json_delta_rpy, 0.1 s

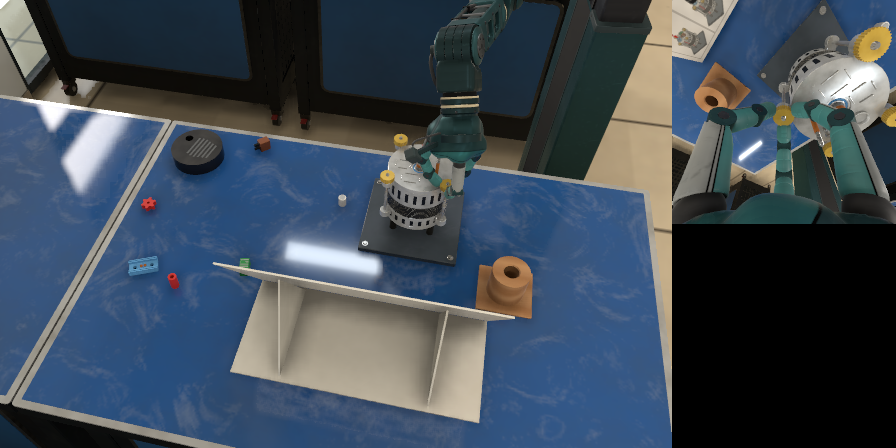R 227 502 175, 0 -1 -100, 15 -99 1, 21, tips 0 -20 151, 16 9 151, -16 9 151. Base. Camera 342 1256 981, 7 -62 -78, -100 -10 -1

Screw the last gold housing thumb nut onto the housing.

{"arm": {"position": {"x": 0.0, "y": 0.1, "z": 0.6}, "rotation": {"roll": 0.0, "pitch": -0.1, "yaw": -2.3}, "grip": 0.04, "thumb": {"thumb_x": 0.0, "thumb_y": -3.2, "thumb_z": 2.1}, "index": {"index_x": 3.9, "index_y": 1.9, "index_z": 2.0}, "middle": {"middle_x": -5.0, "middle_y": 3.0, "middle_z": 2.0}}}
